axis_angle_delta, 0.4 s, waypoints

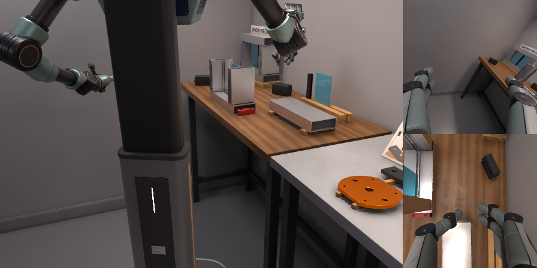R 589 -417 1101, 38 8 -92, 48 -87 12, 26, tips 0 -22 145, 12 21 146, -12 21 147. L 375 335 1057, 98 0 -20, 7 -94 35, 126, tips 0 75 145, 12 -74 147, -12 -74 147. Base. Camera -1036 -304 1386, 92 16 -37, 16 -99 -4

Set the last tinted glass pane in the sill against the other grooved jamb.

right position: 0.4 -0.4 -0.4; rotation: 0.59 0.80 -0.04 0.3; gripper: 2.5; thumb: 0.0 0.0 0.0; index: 0.0 0.0 0.0; middle: 0.0 0.0 0.0
left position: 0.4 -0.4 0.0; rotation: 0.57 0.82 -0.02 0.4
base: 0.1 -0.1 0.0
